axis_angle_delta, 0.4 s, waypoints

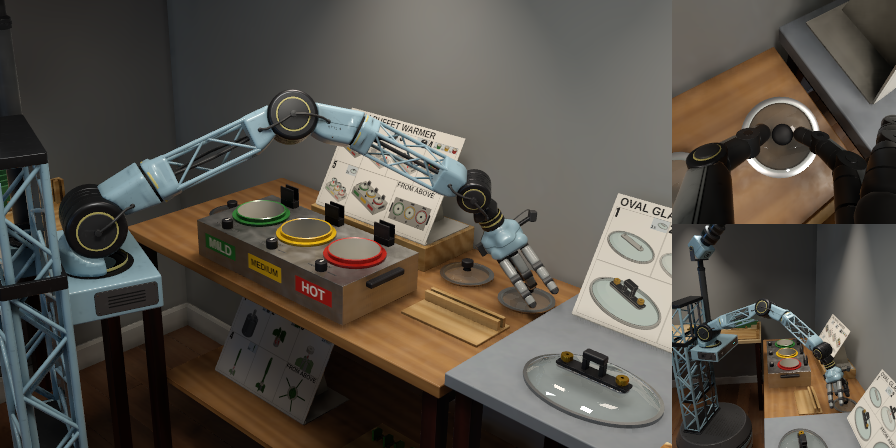R 1034 -310 66, 49 -20 -85, -31 -95 5, 30, tips 0 -31 175, 30 123 158, 0 23 176, -30 122 159. Base. Camera -287 -1910 1066, 41 82 -39, 90 -44 0

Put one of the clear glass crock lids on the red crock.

position: 0.1 0.1 -1.2; rotation: -0.18 -0.97 0.15 0.3; gripper: 4.0; thumb: 0.0 -0.2 0.1; index: 0.0 0.2 -0.2; middle: 0.0 0.8 0.2; ring: 0.0 0.3 -0.2
base: 0.0 0.0 0.0
